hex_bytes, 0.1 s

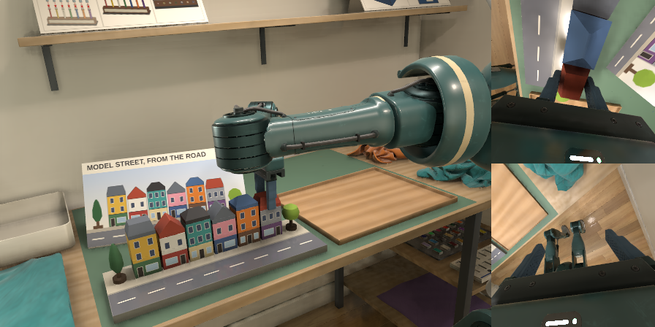R 722 192 1034, -12 99 -1, 99 12 4, 110. L 20 402 889, -1 100 -1, -42 0 91, 43. Base. Camera 1290, -2 32 95, 100 7 0

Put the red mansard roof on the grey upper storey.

8008008008008008000008087FB8007FF7F9802802800800800
